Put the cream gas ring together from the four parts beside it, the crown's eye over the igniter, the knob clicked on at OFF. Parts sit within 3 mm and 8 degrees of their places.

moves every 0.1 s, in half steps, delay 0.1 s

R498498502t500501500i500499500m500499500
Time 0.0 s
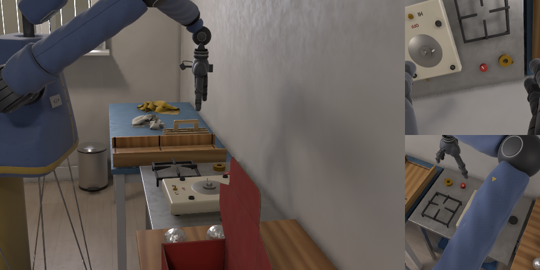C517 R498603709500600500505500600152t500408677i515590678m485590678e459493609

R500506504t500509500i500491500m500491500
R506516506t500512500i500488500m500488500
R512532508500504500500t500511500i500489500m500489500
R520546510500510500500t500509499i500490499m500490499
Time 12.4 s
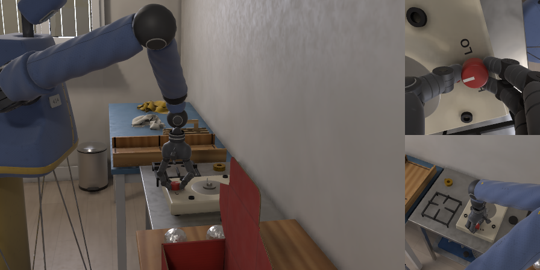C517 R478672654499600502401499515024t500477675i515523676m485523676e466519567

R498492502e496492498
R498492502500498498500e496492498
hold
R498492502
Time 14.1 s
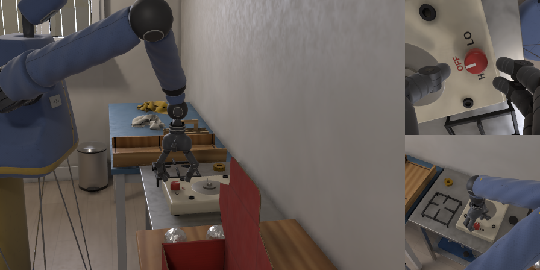C517 R480662657500600502401500515072t500453676i515547677m485547678e464511571

R544482601498502500500e527504588
R546492605500504500500e529514590
R546500603500504500500e527518592
R546504603500504498500e527526594
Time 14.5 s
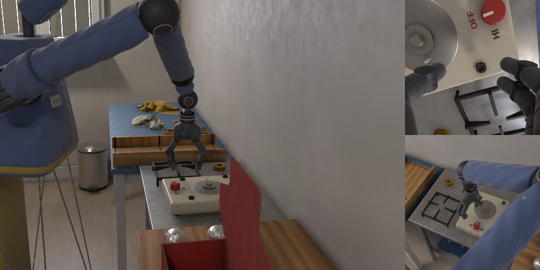C517 R489659678499600501401499516074t500451676i515548678m485548678e469512590

R546508605500504498500e525530596
R546510605500504498500e521530596
R546514605e519534596
R546516603500504498500e515538596
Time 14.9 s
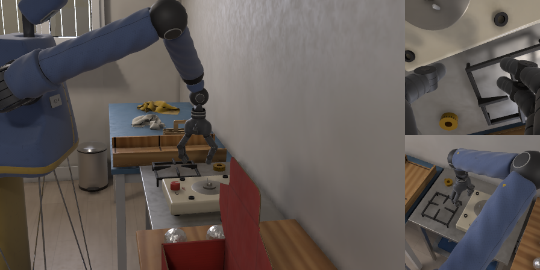C517 R499661699499600501402499519074t500451676i515548678m485548678e473518612

R544520601e511540596
R544522601500504498500e508546600
R546524603e504548602
R544526601500504498500e500554602
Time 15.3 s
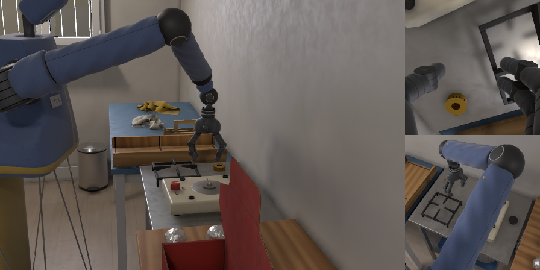C517 R509666720499600500402499522074t500451676i515548678m485548678e474526633

R545530597e503572592
R541534591500504496500e505586582
R535534577e505590566
R527532560e501580556
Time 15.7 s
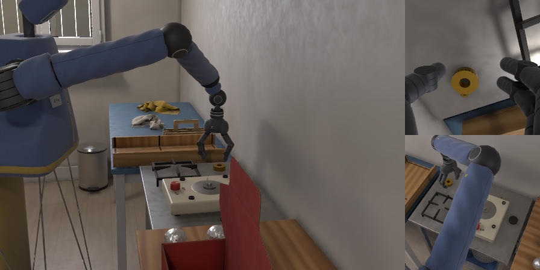C517 R519672740499600500403499524074t500451676i515548678m485548678e475542651

R517526538500502498500e497556542
R510518522e496532530
R504510510
hold
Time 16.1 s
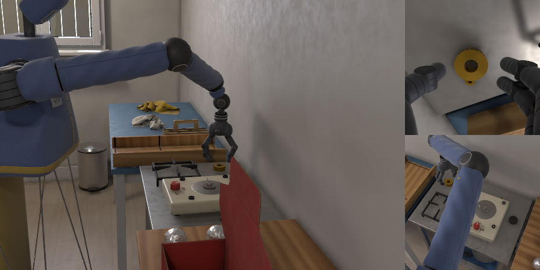C517 R522678748499600499403500525074t500451676i515548678m485548678e474549658

hold
hold
hold
hold
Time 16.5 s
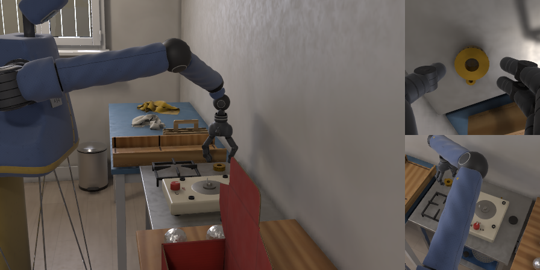C517 R522678748500600500403500525074t500451676i515548678m485548678e474549658

hold
R498496498
hold
R498498498
hold
Rt500503500i500496500m500496500
R498504500t500508499i500494499m500494499
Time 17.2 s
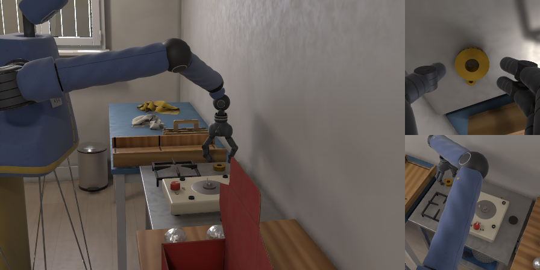C517 R522678748500600500403500525074t500451676i515548678m485548678e474549658

R498512500t500503500i500497500m500497500e506530496
R498520500t500510499i500493499m500493499e508542494
R500524498t500498501i500501501m500501501e506540498
R500524498m500501500
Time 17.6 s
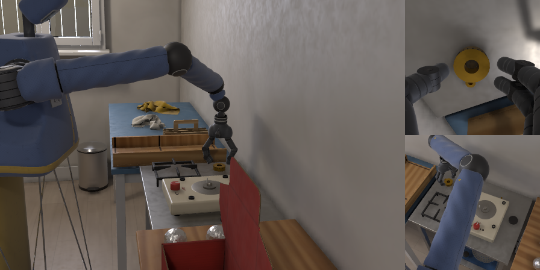C517 R522682748500600500403500525061t500459676i515542677m485542678e475555657

R498520498
R498514500t500498500i500501500
R498508500
R498504500
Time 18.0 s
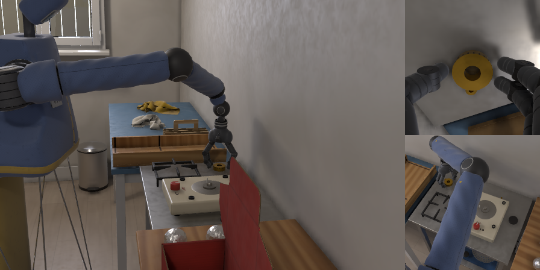C517 R523686748500600500403500525067t500455677i515544678m485544678e476558658

hold
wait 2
Rt500505500i500495500m500495500
hold
Rt500505500i500495500
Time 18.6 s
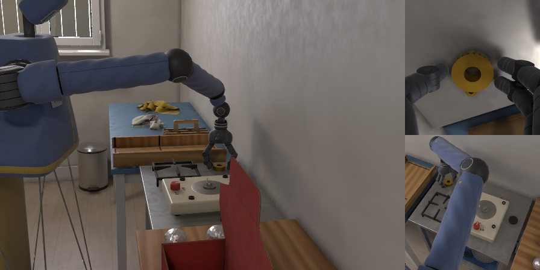C517 R523687748500600500403500525063t500457677i515542678m485542678e476558658

Rt500505500i500495500m500495500
Rt500505500i500495500m500495500
Rt500501500i500495500m500495500
Rt500499500i500495500m500495500
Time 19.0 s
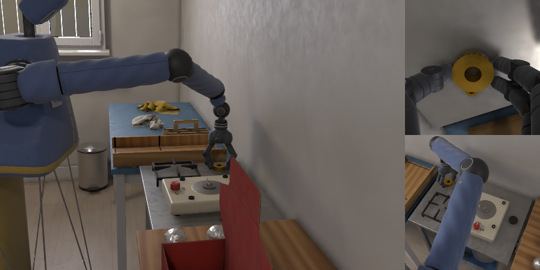C517 R523687748500600500403500525052t500462677i515536678m485537678e476558658

Ri500495500m500500501
Rt500506499i500497499m500497500
Rt500516497i500492498m500492498
Rt500523494i500487496m500485496
Rt500523493i500484495m500484495
